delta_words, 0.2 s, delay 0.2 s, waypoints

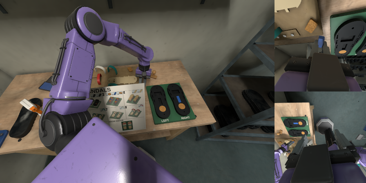R 422 200 89, 0 100 0, 30 0 -95, 94. L 35 556 437, -5 95 -30, 97 -2 -23, 17. Base. Head 34 55. Camera 649, 0 82 57, 100 0 0

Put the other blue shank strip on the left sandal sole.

R right 0 L right 90 down 10 near 70 tipnear 4 ccw 16 tipleft 1 close 6 B500500499 E500500
